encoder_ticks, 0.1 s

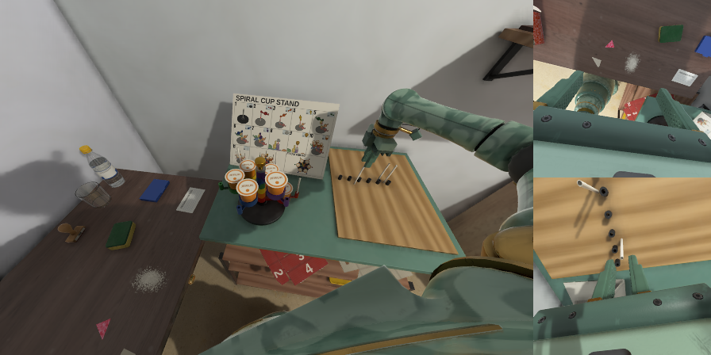R joints 61 75 -61 83 114 -102 -28, 434 -535 136, 0 0 -100, -91 42 0, 20. L joints 112 78 -83 116 -130 141 -131, 361 387 347, 0 0 -100, 89 -45 0, 110. Torso joints 382. Base. Camera 124 -28 577, 62 -24 -75, -36 -93 0
2736,2902,1359,2989,3349,883,1735,20,3323,2940,1103,3373,567,3647,562,110,382,0,0,2048

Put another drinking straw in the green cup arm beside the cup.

2726,2897,1358,2981,3338,901,1723,20,3323,2939,1103,3373,567,3647,562,110,382,0,0,2048
